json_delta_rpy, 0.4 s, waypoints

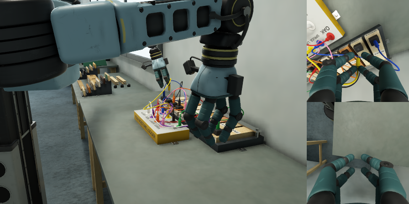R 437 -364 228, -4 8 -100, 91 42 0, 14, tips 19 -15 131, 19 15 131, -19 15 131, -19 -15 131. L 465 472 155, 28 -9 -96, 27 96 -1, 14, tips 19 15 131, 19 -15 131, -19 -9 130, -19 8 130. Base. Camera 289 -811 419, 9 96 -27, 100 -9 -2

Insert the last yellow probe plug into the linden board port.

{"right": {"position": {"x": -0.2, "y": -0.2, "z": 0.0}, "thumb": {"thumb_x": 0.0, "thumb_y": 0.6, "thumb_z": 0.6}, "index": {"index_x": 0.0, "index_y": 0.2, "index_z": 0.1}, "middle": {"middle_x": 0.0, "middle_y": -0.1, "middle_z": 0.0}, "ring": {"ring_x": 0.0, "ring_y": 0.1, "ring_z": 0.1}}, "left": {"position": {"x": -0.1, "y": 1.8, "z": -21.6}, "rotation": {"roll": 0.4, "pitch": -0.2, "yaw": 0.0}, "thumb": {"thumb_x": 0.0, "thumb_y": 0.1, "thumb_z": 0.0}, "index": {"index_x": 0.0, "index_y": -0.4, "index_z": 0.2}, "middle": {"middle_x": -2.0, "middle_y": 8.9, "middle_z": -4.0}, "ring": {"ring_x": -2.0, "ring_y": -9.0, "ring_z": -3.9}}, "base": {"forward": -0.1, "left": 0.1, "turn_left": 0.0}}
